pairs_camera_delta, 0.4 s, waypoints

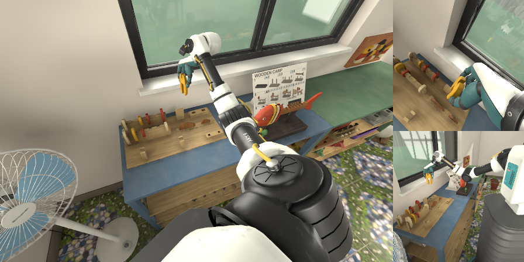R -62 -238 749, -18 74 65, -60 -61 52, 32, tips 15 14 124, 15 77 126, 6 45 62, -10 43 56, -22 42 51. Base. Head -43 49. Camera 739, 0 -65 -76

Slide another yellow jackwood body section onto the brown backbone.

position x=+2 y=+0 z=+0 rotation rx=+0.0 ry=-0.1 rz=+0.1 grip=-15 thumb thumb_x=+1 thumb_y=+12 thumb_z=-1 index index_x=+1 index_y=-12 index_z=-2 middle middle_x=+0 middle_y=+0 middle_z=+0 ring ring_x=+0 ring_y=+0 ring_z=+0 little little_x=+0 little_y=+0 little_z=+0 | base forward=-40 left=-50 turn_left=-7.4
